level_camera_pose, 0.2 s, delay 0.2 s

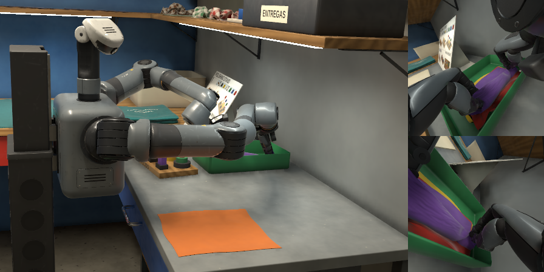R 254 492 1799, 32 92 21, -12 -18 98, 0, tips 14 41 122, 23 46 123, 6 54 122, -14 43 56. L 96 493 1743, 41 91 7, -13 14 -98, 0, tips 17 -36 123, 24 -50 125, 6 -45 123, -14 -43 56. Base. Camera 549, 1 24 97, 100 -5 0
R563623700532592521488482598000t500500500i500500500m500500500r500500500 L524623686541591507487514402000t500500500i500500500m500500500r500500500 B500500500

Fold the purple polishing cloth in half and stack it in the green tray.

R563624700532592521488482598000t506525488i499485493m500492496r500499500 L524623685541591507487513402000t504467484i499519491m500511493r500501501
